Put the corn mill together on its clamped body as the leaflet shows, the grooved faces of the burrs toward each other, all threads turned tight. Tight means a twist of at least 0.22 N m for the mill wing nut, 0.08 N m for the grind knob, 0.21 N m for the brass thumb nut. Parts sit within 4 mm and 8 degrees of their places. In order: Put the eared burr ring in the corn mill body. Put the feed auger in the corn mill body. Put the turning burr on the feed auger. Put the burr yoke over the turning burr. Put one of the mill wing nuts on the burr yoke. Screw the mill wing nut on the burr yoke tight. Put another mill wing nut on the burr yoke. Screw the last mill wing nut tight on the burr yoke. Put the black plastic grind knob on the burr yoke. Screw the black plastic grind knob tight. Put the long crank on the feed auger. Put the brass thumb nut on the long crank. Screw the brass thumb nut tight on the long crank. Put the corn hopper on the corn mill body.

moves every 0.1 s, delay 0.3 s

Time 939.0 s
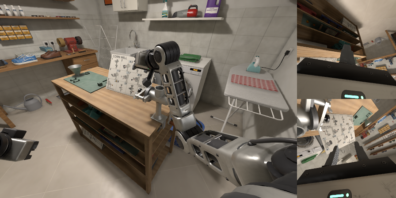C534 R485547380456547576411467469047e532584314 L397589309478579557404472502000e391583219 E470534

B500500557
B500500548
R501500500 L501500501 B500500538
B500500526
B500500514
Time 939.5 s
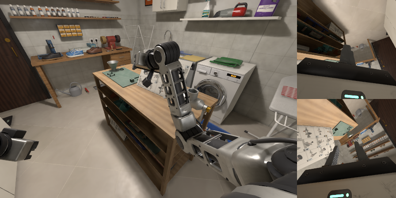C534 R485547380456547576411467469047e532584314 L397589309478579557404472502000e391583219 E470534

R502500501 L501500501 B501500504
B505500500
B510500500
B515500501
B520500502
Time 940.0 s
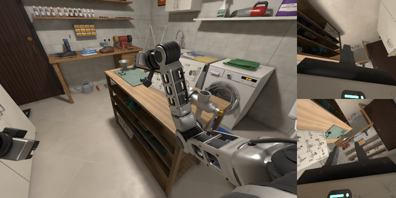C534 R486546380456547577411467469047e532584314 L398589310478579557404472502000e391583220 E470534

R500500500 B525500502
B531500502
B536500502
B540500503
B544500503
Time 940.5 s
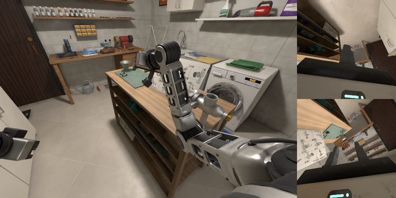C534 R486546380456547576411467469047e532584314 L398589310478579557404472502000e391583220 E470534

B548500503
B552500503
B556500503
B559501504
B562501504
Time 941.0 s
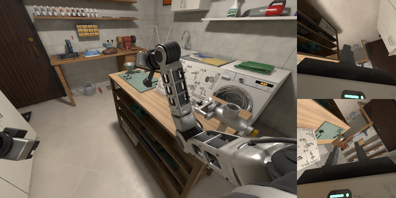C534 R486546380456547576411467469047e532584314 L398589310478579557404472502000e391583220 E470534

B565500504
B568500504
B571500505
B573500505
B574500505
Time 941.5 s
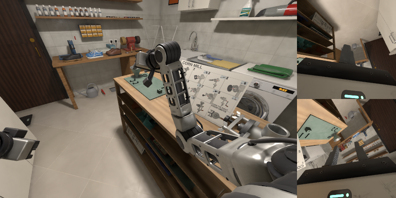C534 R486546380456547576411467469047e532584314 L398589310478579557404472502000e391583220 E470534

L500500500500501500500 B575501504
L500500500 B576501504
B576500505
B576500505
B576500505
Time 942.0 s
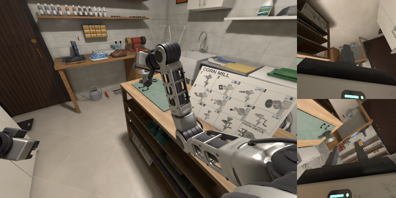C534 R486546380456547576411467469047e532584314 L398589310479579557404472503000e391583220 E470534

B576501505
B575501505
B573500504
B571500504
B569500504
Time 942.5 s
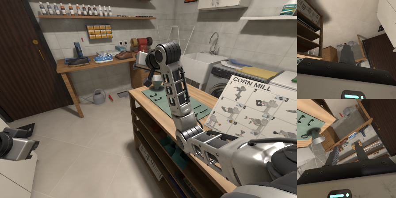C534 R486546380456547576411467469047e532584314 L398589310479579557404472503000e391583219 E470534

B567500505
B565500504
B562500504
B558500504
B555501504
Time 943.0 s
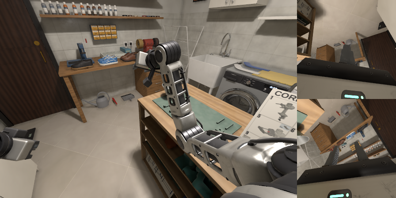C534 R486546380456547576411467469047e532584314 L398589310479579557404472503000e391583219 E470534

B551501503
B547500503
B542500502
B538500502
B533500502
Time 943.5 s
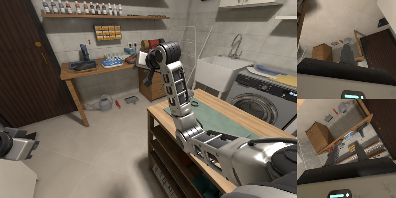C534 R486546380456547576411467469047e532584314 L398589310479579557404472503000e392583219 E470534

B529500502
B524500502
B518500501
B513500501
B508500500
